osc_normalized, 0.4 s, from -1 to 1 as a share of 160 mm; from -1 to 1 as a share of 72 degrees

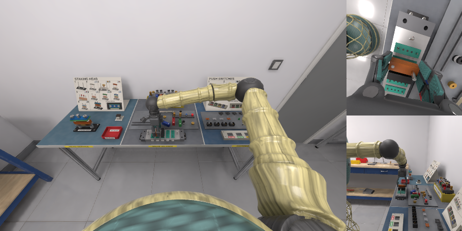R 680 9 63, 1 0 -100, 99 -17 1, 68. Head -10 42. Camera 133 -14 684, 73 -13 -67, -17 -99 0

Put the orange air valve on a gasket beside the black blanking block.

[-0.001, -0.002, -0.044, 0.000, 0.000, 0.005, -0.10, 0.000, 0.000]
